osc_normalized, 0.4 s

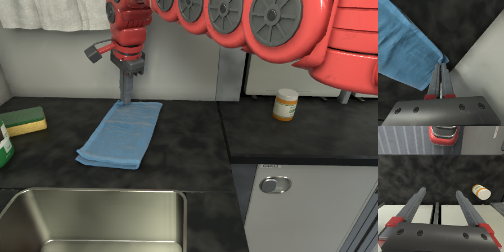R 617 5 177, 0 0 -100, 0 100 0, 80. L 649 624 32, 24 21 -95, 59 75 31, 3. Camera 58 408 324, 85 6 -53, 9 -100 3

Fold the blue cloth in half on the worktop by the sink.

[0.000, 0.000, 0.000, 0.000, 0.000, 0.000, -1.00, -0.003, 0.001, 0.002, 0.010, -0.002, 0.000, 0.27]
